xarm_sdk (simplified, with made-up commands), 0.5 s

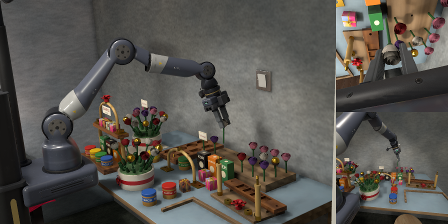R 627 -307 1061, 16 -29 -95, 98 18 11, 27. Base. Camera -514 -1550 1557, 56 79 -25, 81 -59 -7
arm.set_servo_cartesian([627.3, -307.3, 1061.1, 173.6, 17.9, 98.4])
arm.set_gripper_position(212)
base.move(0.0, 0.0, 0.0)

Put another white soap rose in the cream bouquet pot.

arm.set_servo_cartesian([535.9, -264.6, 1076.4, 173.2, 10.7, 77.8])
arm.set_gripper_position(175)
base.move(0.1, 0.0, 0.0)
